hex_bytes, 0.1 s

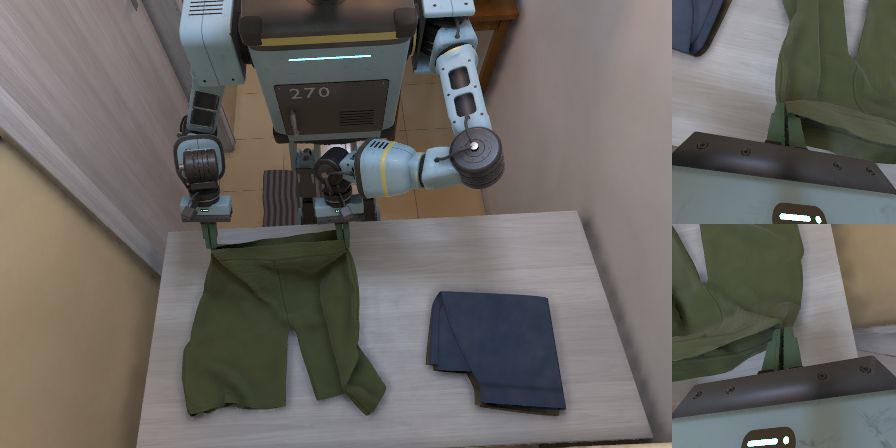R -340 987 468, -7 86 -50, -99 -10 -4, 3. L -11 1001 470, 10 86 -50, -99 9 -4, 2. Base. Camera 1153, -3 89 46, 100 3 0

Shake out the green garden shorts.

800800800800800800F60800800800800800800FFF730800800
